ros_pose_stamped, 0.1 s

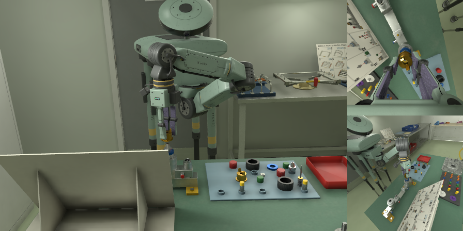R 641 -235 1056, 0 0 -100, -72 70 0, 31. Base. Camera 1548 -450 1425, -92 24 -32, 27 96 -5
pose: {position: {x: 0.6408, y: -0.2348, z: 1.0565}, orientation: {x: -0.388, y: 0.922, z: 0.000, w: 0.000}}
gripper: {position: 0.0314}
base: {forward: 0.0000, left: 0.0000, turn_left: 0.000}

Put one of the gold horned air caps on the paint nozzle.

pose: {position: {x: 0.6411, y: -0.2334, z: 1.0505}, orientation: {x: -0.384, y: 0.923, z: 0.000, w: 0.000}}
gripper: {position: 0.0267}
base: {forward: -0.0001, left: 0.0001, turn_left: 0.000}
